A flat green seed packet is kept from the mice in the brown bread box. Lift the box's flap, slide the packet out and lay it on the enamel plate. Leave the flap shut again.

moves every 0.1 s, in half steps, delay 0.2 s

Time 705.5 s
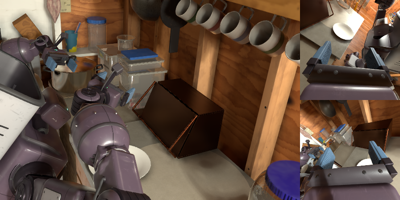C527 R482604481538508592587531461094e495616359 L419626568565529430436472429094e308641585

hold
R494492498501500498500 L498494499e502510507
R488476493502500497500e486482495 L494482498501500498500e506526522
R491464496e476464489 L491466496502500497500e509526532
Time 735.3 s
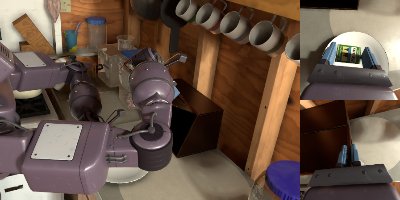C527 R527621507559575530544501410010e508609409 L489681505578560516520500402069e426639578

L492516484500502500500
L496506495
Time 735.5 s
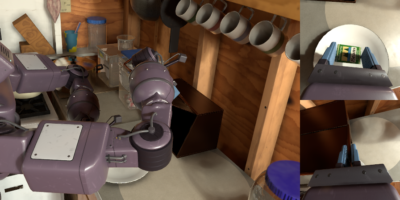C527 R527621507559575530544501410010e508609409 L487685501578560516520500402069e427642576

hold
hold
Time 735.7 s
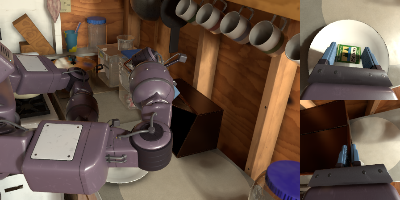C527 R527621507559575530544501410010e508609409 L486686500578560516520500402069e427643576

hold
L500504500
L500510500
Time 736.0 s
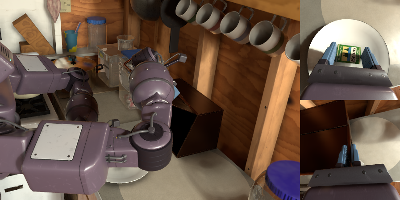C527 R527621507559575530544501410010e508609409 L486686500578560515520500402069e427643576

L500512500
L500510500
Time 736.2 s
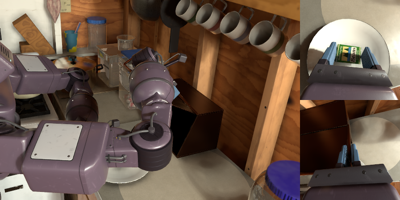C527 R527621507559575530544501410010e508609409 L486688500578560515520500402069e427643575

L498508499
L498510499
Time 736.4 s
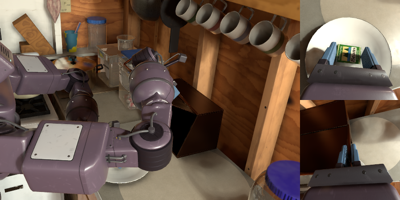C527 R527621507559575530544501410010e508609409 L486689500578560515520500402069e427644575

L500512500
L500500500
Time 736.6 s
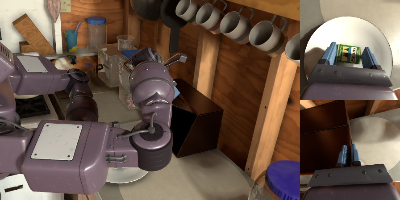C527 R527621507559575530544501410010e508609409 L486689500579560516520500402069e427644575

hold
hold
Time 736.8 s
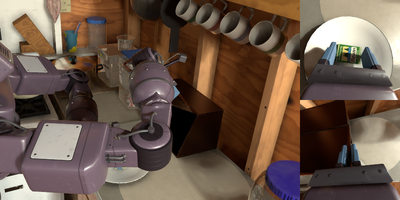C527 R527621507559575530544501410010e508609409 L486689500578560515519500402069e427644575

hold
hold
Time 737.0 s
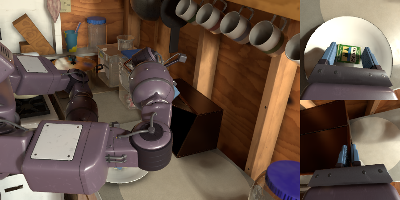C527 R527621507559575530544501410010e508609409 L486689500578560515519500402069e427644575

hold
L499500502500500500512
hold
L500500500
hold
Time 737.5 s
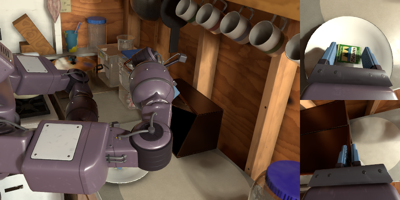C527 R527621507559575530544501410010e508609409 L486689500578560515519500402081e427644575

hold
hold
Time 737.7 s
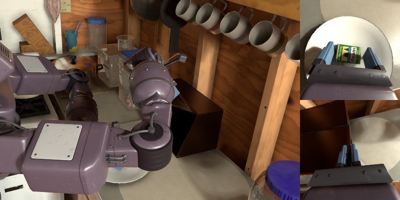C527 R527621507559575530544501410010e508609409 L486689500578560516519500402081e427644575

R489510494500500497500 L500490500
R478526489501500496500 L500478500
R465546483502500494500 L500470500
R462562481502500494500 L498466503500498500503
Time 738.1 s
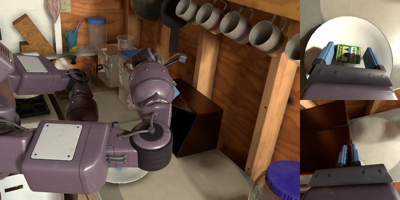C527 R525623506560574530544501410010e508610408 L486687500578560515519500402081e427643576

R465576483502500494500 L486456522
R471586485502500494500 L475446546500496500505
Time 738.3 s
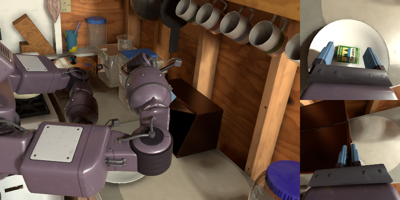C527 R521629504562572531544501410010e508614405 L486683501578560516520500402081e428641576

R480588490502500494500 L463452568500494500500
R488590493501500496500 L457466580500492503503
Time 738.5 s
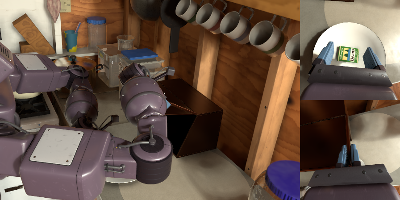C527 R519635503563570533544501410010e508619403 L484679503578560516521500402085e425637581

R497590498499500494500 L453472585500492503500
R506592502500500493500 L453472585500492500503
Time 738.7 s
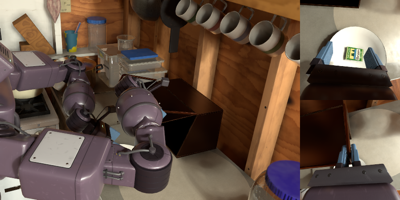C527 R517645502565568534545502411010e508624402 L480674511578560518523500403089e418633587

R514588505502500494500 L454474583500492500500
R520586510500500493500 L458476578499492502500
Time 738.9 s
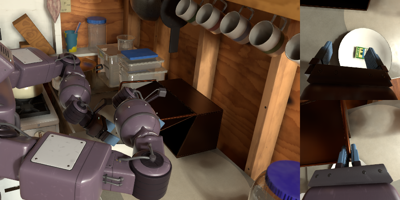C527 R517654502567566534544501410010e507630402 L475671521577561521526500403092e409629594

R527582513500500493500 L466480562499494502500
R533580515499498494500 L474486543502494501500
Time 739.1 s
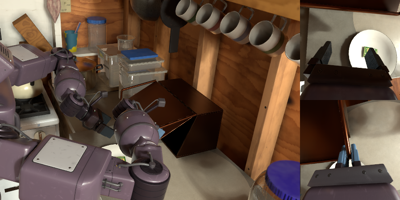C527 R519663503569564535544502410010e506635402 L470669530576561523529500404092e400624600

R535564514499500494500 L487492523
R529550512498500496500
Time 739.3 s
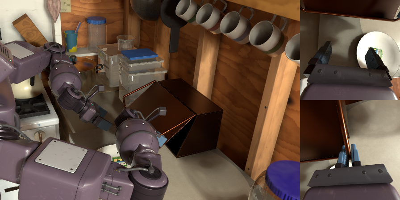C527 R523673506571560536545502410011e505639403 L466666537575562524531500405092e394622602

R521536509498500499500
R515526504 L500500500
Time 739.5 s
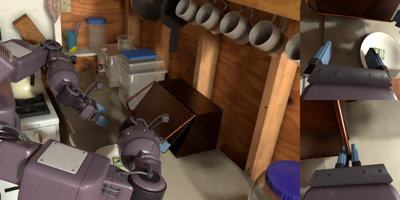C527 R526677507572559537544502410011e505642404 L465666538575562525532500405092e393621603

R509518502497500500500
R506512499
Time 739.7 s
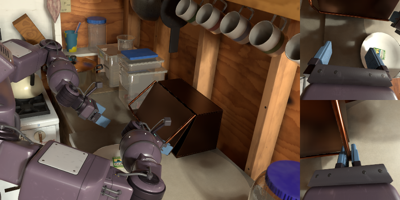C527 R528680508572558537545502411010e504643404 L465666538575562525532500405092e393621603

R504510498497502500500
R506510499
